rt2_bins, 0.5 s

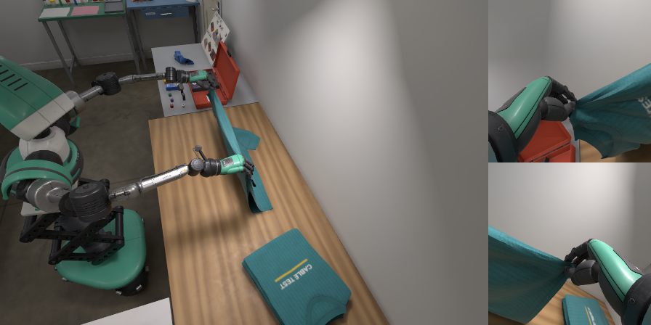R 790 -308 286, 58 0 -81, 81 0 58, 0, tips 17 47 121, 25 58 126, 3 55 125, -12 50 122, -28 52 109. L 791 291 289, 59 2 -81, -81 1 -59, 0, tips 20 -50 121, 25 -59 127, 4 -49 123, -12 -49 122, -28 -51 109. Base. Camera 541 -955 1100, 23 63 -74, 95 -30 4

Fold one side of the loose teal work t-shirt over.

0 106 128 107 128 133 128 255 128 128 128 128 128 128 128 128 128 128 128 128 128 128 128 106 128 107 129 133 128 255 128 128 128 128 128 128 128 128 128 128 128 128 128 128 128 128 128 128
